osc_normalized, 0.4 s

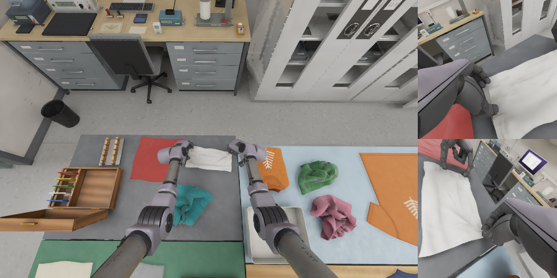R 540 -148 824, 0 7 -100, 79 61 5, 0, tips 16 44 122, 21 55 126, 5 52 124, -12 43 56, -28 40 51. L 552 101 819, -10 -27 -96, -98 18 5, 51, tips 15 -13 124, 24 -80 125, 5 -78 125, -11 -40 66, -27 -37 59. Base. Camera 220 -2 1737, 41 -1 -91, -3 -100 0

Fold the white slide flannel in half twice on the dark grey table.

[0.000, 0.000, 0.000, 0.000, 0.000, 0.000, 1.00, 0.000, 0.000, 0.000, 0.000, 0.000, 0.000, 0.000, 0.000, 0.000, 0.000, 0.000, 0.000, 0.000, 0.000, 0.000, -0.005, -0.008, -0.013, -0.017, -0.102, 0.044, -0.12, 0.000, 0.000, 0.000, 0.000, 0.000, 0.000, 0.000, 0.000, 0.000, 0.000, 0.000, 0.000, 0.000, 0.000, 0.000, 0.000, 0.000, 0.000]
